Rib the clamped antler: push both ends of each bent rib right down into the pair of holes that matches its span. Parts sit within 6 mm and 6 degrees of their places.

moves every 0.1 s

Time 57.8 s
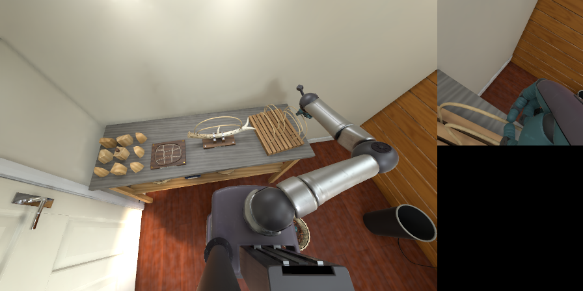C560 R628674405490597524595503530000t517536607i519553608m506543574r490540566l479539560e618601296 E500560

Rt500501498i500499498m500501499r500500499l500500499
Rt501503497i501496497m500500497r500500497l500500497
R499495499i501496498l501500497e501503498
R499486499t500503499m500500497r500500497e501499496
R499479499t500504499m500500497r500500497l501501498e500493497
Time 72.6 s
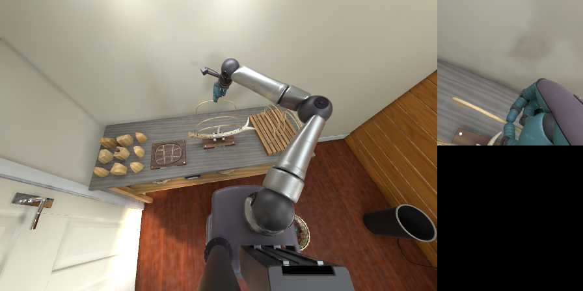C560 R495644403476593473493526596000t518537607i519552608m507543572r490540564l478539558e582592335 E500560

hold
hold
hold
hold
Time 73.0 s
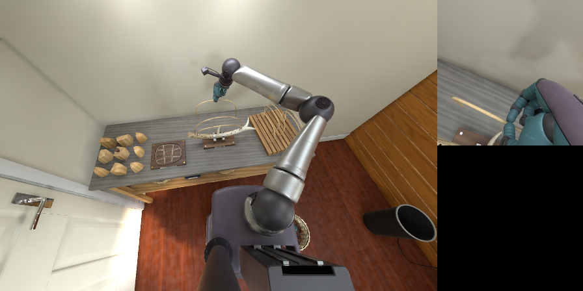C560 R495644403476593473492526596000t518537607i519552608m507543572r490540564l478539558e582592334 E500560

Rt501503498i501496498r500500499l501500499
Rt501505497i501495497m500500497r500500497l501501498
hold
Ri501495497m500500497r500500497l501500498
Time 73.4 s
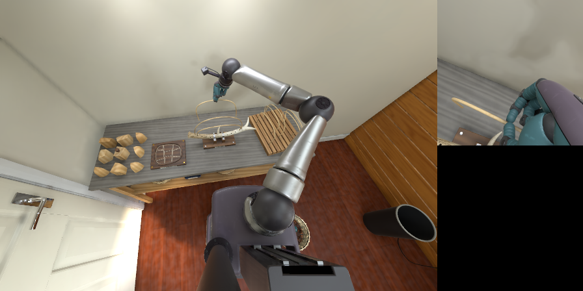C560 R495644403476593473492526596000t518537606i519552608m507543569r490540562l479540556e582592334 E500560

Rm500500497r500500497l500500498
Rm500500497l500500498
Rm500500497r500501497l500500498
R501499498m500500497l500501498
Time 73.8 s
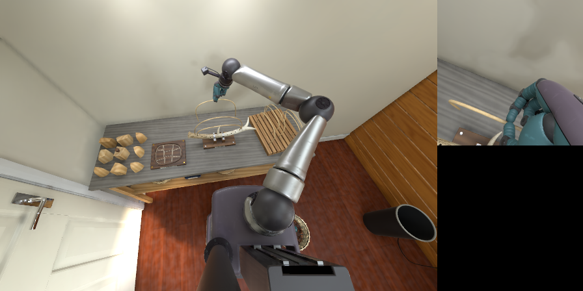C560 R495644403476593473492526596000t518537606i519552608m507543566r490540559l479540554e582592334 E500560

R502499497504500500500t500504499i500496498m500501498
R502499496508499501500t500503499i500497498m500501500r500501500
R502499495511499501500t500502499m500500502r500501501l500500501
R503500494512499502500i501498498m500500504r500500502l501499502
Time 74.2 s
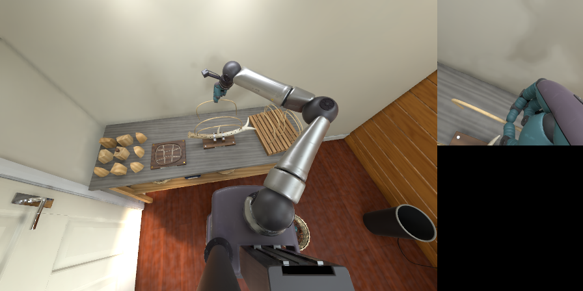C560 R496644402476595480491519598000t518537606i519552608m507544565r490542558l478541553e585591332 E500560

R504500494513499502500r500500503
R504500494514499502500i500498499m499500503r500499503l501499502
R503500494514498501500t500501499m499500503l500499502
R503500494514498501500t500501500r500500502
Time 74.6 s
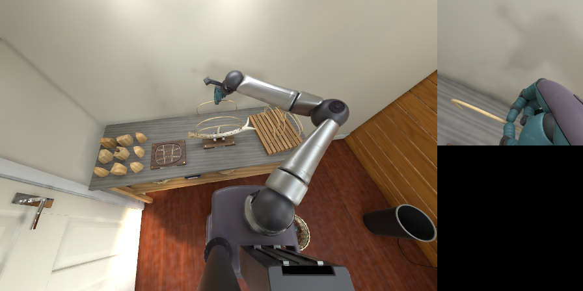C560 R497644401474596495489502599000t518537606i519552608m506544569r490541562l479540556e590590328 E500560

R503500495512499501500m500500502l500500501
R503499495511499502500l500500501
Rr500500501
Rm500500501
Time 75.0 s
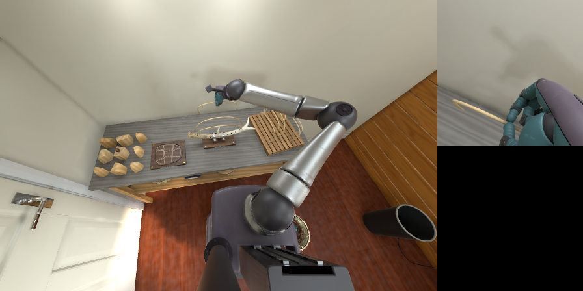C560 R498644400473596508488489599000t518537607i519552608m506543571r490541563l478539557e594590325 E500560

R500500499501500500500
Rm500500501
Rl501500501
Rt500502499
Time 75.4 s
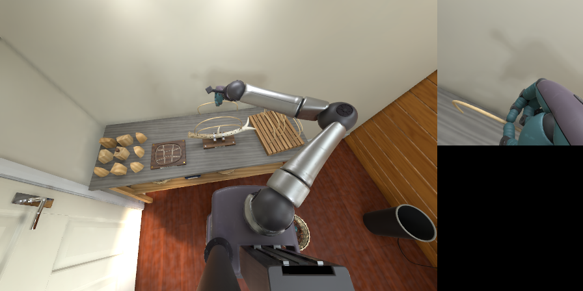C560 R498644400473596508488488599000t518537607i519552608m506543571r490541563l479539557e594590325 E500560

Rt500505498i501495497m500500499r500500499l500500499
Rt500505497m500500497r500500497l500500498
hold
Rm500500497r500500497l501501498
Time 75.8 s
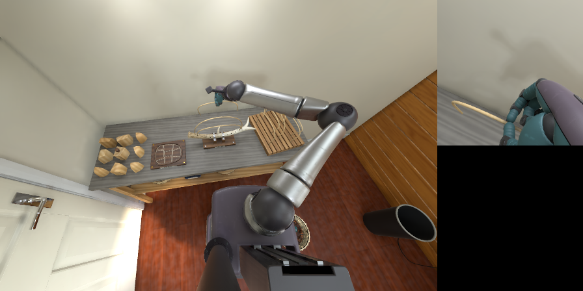C560 R498644400473596508488488599000t518537607i519552608m506543569r490541561l479539556e594590325 E500560

Rm500500497r499500497l501501498
Rm500500497l501501498
Rm500500497r500501497l500500498
R501499499499500500500
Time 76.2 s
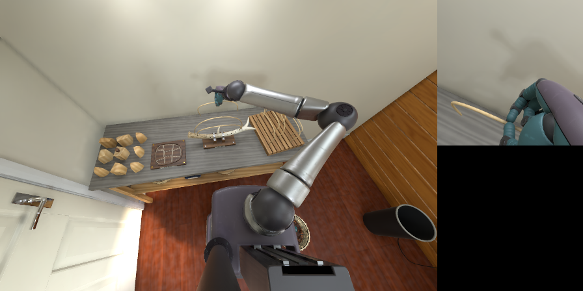C560 R498644400473596508488488599000t518537606i519552608m507543565r490541558l479540553e594590325 E500560

R501500498495500500500i501494497m500501498r500501498l500500498
R502502497490499501500
R502503496486499501500
R502504496483498501500m500501499r500501499l500501499e496510507
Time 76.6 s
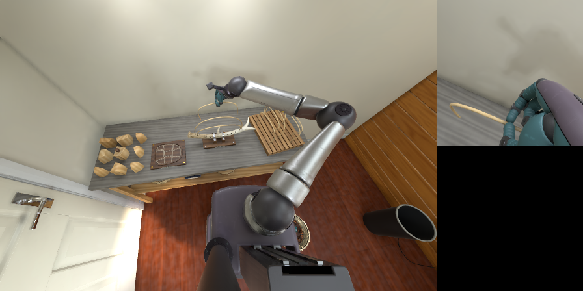C560 R498645399472596496487500599000t518537607i519551609m507544563r490542556l479540552e594590326 E500560

R501503495482498501500
R501504495482498502500
R502504495482498502500
R502504495482498502500
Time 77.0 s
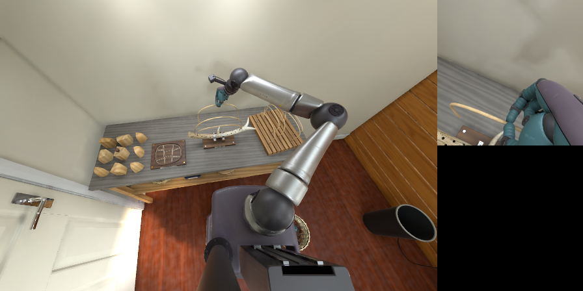C560 R499647397470592475485522596000t518536607i519551609m507545563r490543556l478541551e592594329 E500560

R502504495482498501500
R501504495483498501500
R501504495484498501500
R501503496487499501500
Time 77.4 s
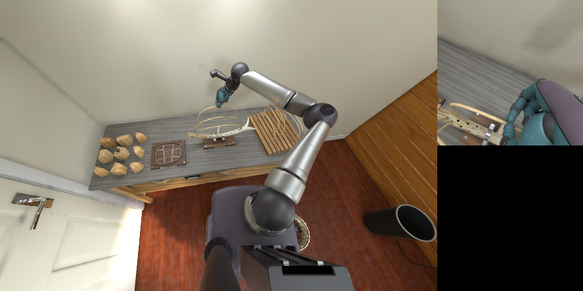C560 R499648395470584456482541590000t518536607i519551609m507545563r490543556l478541551e588598332 E500560

R501502497492499501500
hold
hold
R501499499
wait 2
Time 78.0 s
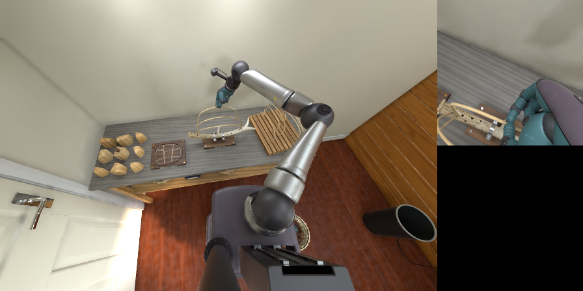C560 R499649394469582451481545587000t518536607i519551609m507545563r490543556l478541551e587599333 E500560

R501503499502501500500
R501506499503502500500
R500506498
R500503498
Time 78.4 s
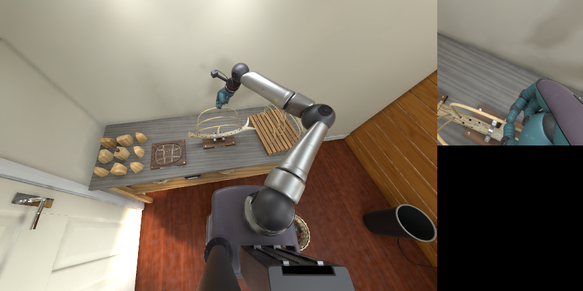C560 R499650394469583454483543589000t518536607i519551609m507545563r490543556l478541551e588599333 E500560

hold
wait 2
R500500499
R500502499
R500504498
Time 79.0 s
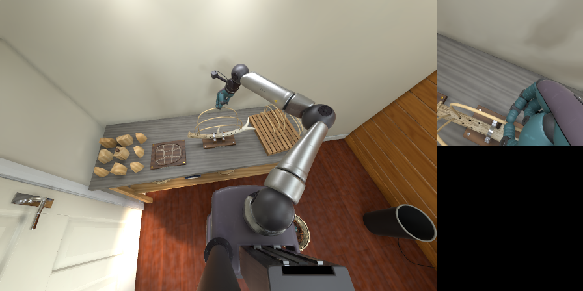C560 R499651394469583454483543589000t518536607i519551609m507545563r490543556l478541551e588600333 E500560

R501506497
R501507497
R501507497
hold
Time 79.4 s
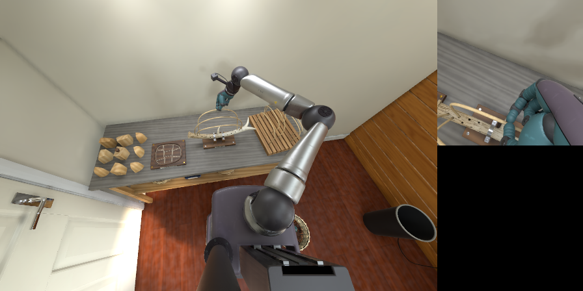C560 R499653394469583454483543589000t518536607i519551609m507545563r490543556l478541551e588601333 E500560

hold
hold
R500502498
R501505497
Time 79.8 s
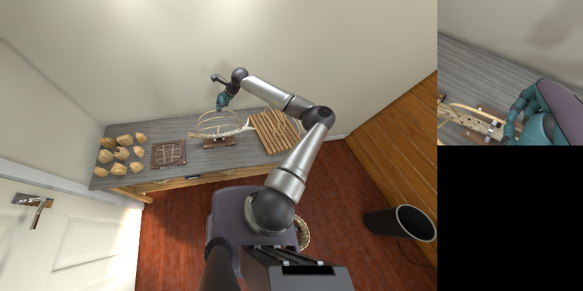C560 R499654393469583454483543589000t518536607i519551609m507545563r490543556l478541551e589601333 E500560

R501507497
R501507497
hold
hold
